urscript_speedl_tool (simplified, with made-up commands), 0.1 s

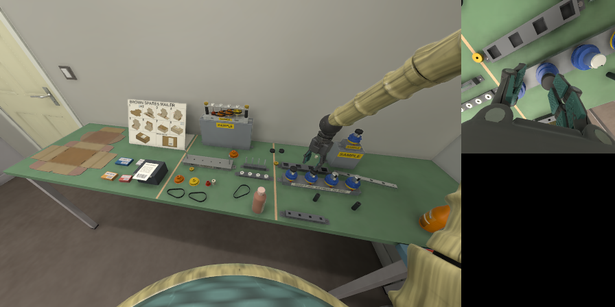R 432 564 588, 0 100 0, 59 0 -81, 54. Base. Camera 1575, 0 65 76, 100 0 0

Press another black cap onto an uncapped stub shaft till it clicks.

speedl(in_tool([0.034, -0.233, 0.015, 0.01, 0.00, 0.28]), a=5)
rq_move(133)
set_base([0.000, 0.000, 0.00])
